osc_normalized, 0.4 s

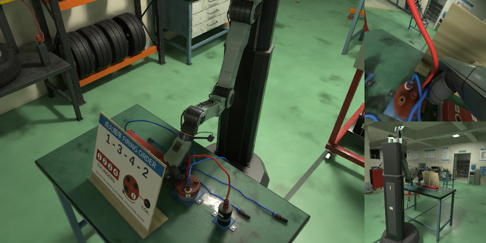R 721 -4 914, 6 13 -99, 94 -35 1, 0, tips 12 47 146, 26 50 142, 8 54 76, -13 52 68. Base. Camera 1471 387 1920, -68 -35 -64, -44 90 -1

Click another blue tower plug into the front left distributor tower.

[0.005, -0.002, -0.040, 0.000, 0.000, 0.000, 0.99, -0.004, 0.005, -0.003, 0.003, -0.007, 0.006, 0.000, 0.000, 0.000, 0.000, 0.000, 0.000, 0.000, 0.000, -0.002]
